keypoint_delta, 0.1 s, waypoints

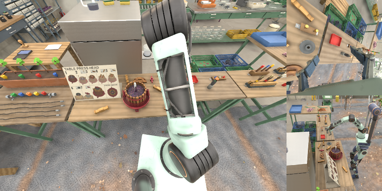R 326 506 603, 55 78 29, 58 -61 55, 120. Base. Camera 1539, 0 82 57, 100 0 0

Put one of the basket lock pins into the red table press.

R512505509479488540474533485
